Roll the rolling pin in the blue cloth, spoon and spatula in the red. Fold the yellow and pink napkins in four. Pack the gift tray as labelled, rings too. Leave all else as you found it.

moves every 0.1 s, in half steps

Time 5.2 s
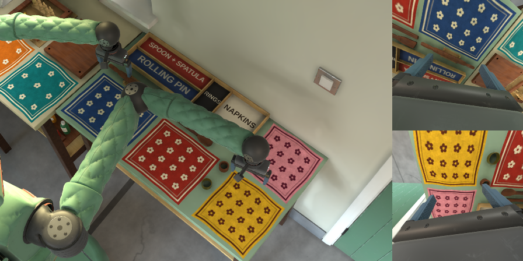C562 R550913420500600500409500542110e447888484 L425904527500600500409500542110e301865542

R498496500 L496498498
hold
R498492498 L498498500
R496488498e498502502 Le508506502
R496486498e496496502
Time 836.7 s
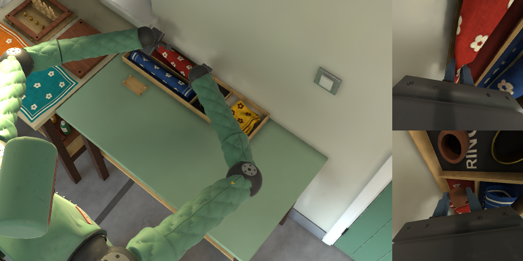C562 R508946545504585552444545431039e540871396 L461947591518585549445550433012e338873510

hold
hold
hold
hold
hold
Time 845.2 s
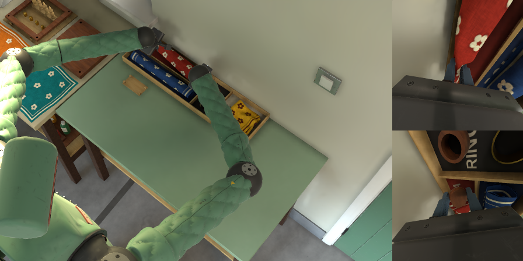C562 R508946545504585552444545431039e540871396 L461947591518585549445550433012e338873510

hold
hold
hold
hold
hold
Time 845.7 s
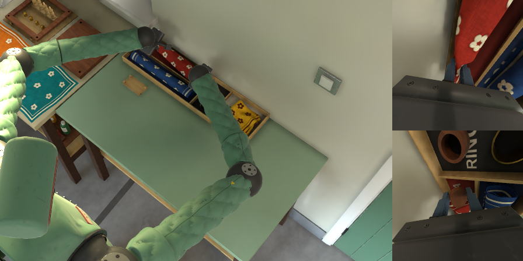C562 R508946545504585552444545431039e540871396 L461947591518585549445550433012e338873510

hold
hold
hold
hold
hold
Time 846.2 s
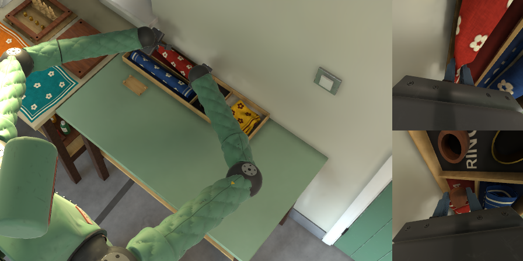C562 R508946545504585552444545431039e540871396 L461947591518585549445550433012e338873510

hold
hold
hold
hold
hold
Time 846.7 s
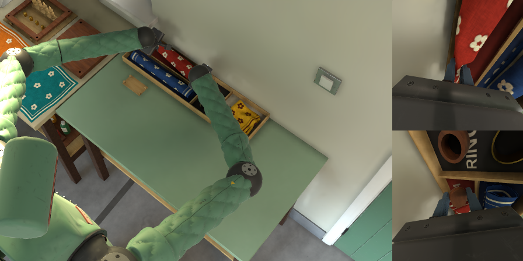C562 R508946545504585552444545431039e540871396 L461947591518585549445550433012e338873510

hold
hold
hold
hold
hold
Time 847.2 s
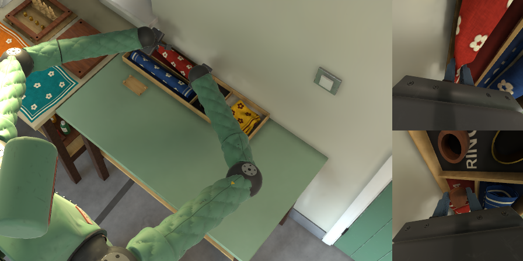C562 R508946545504585552444545431039e540871396 L461947591518585549445550433012e338873510

hold
hold
hold
hold
hold
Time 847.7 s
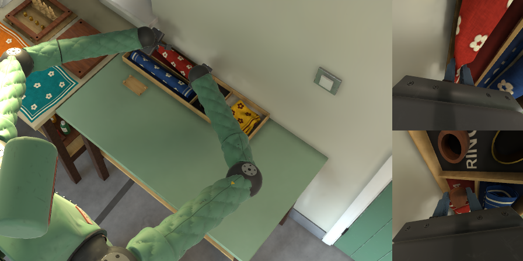C562 R508946545504585552444545431039e540871396 L461947591518585549445550433012e338873510

hold
hold
hold
hold
hold
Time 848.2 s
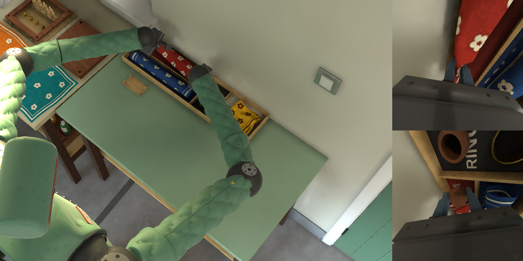C562 R508946545504585552444545431039e540871396 L461947591518585549445550433012e338873510

hold
hold
hold
hold
hold
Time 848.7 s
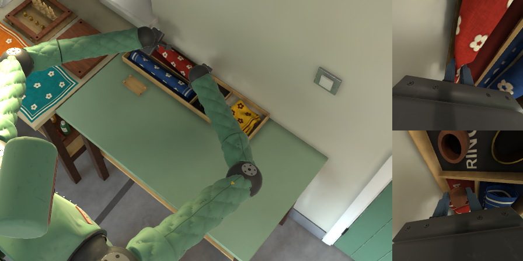C562 R508946545504585552444545431039e540871396 L461947591518585549445550433012e338873510

hold
hold
hold
hold
hold
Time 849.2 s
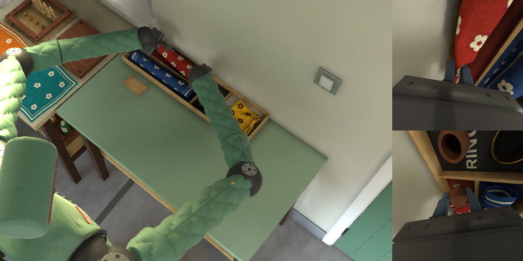C562 R508946545504585552444545431039e540871396 L461947591518585549445550433012e338873510

hold
hold
hold
hold
hold
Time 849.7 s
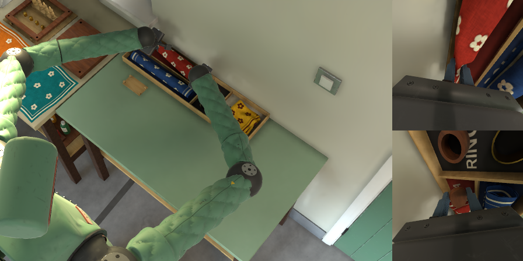C562 R508946545504585552444545431039e540871396 L461947591518585549445550433012e338873510

hold
hold
hold
hold
hold
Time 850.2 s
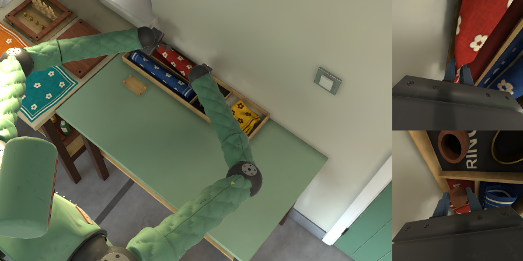C562 R508946545504585552444545431039e540871396 L461947591518585549445550433012e338873510

hold
hold
hold
hold
hold
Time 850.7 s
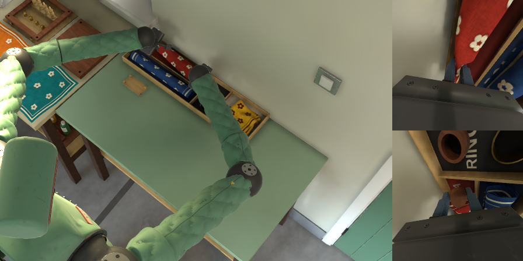C562 R508946545504585552444545431039e540871396 L461947591518585549445550433012e338873510

hold
hold
hold
hold
hold
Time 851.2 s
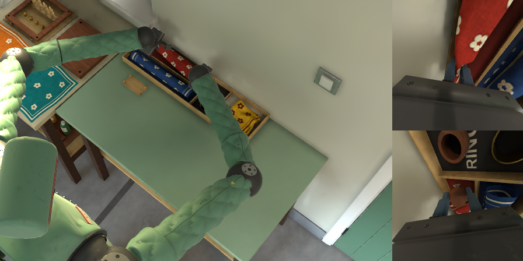C562 R508946545504585552444545431039e540871396 L461947591518585549445550433012e338873510

hold
hold
hold
hold
hold
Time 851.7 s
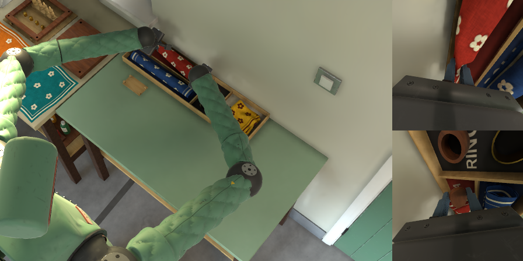C562 R508946545504585552444545431039e540871396 L461947591518585549445550433012e338873510

hold
hold
hold
hold
hold
hold
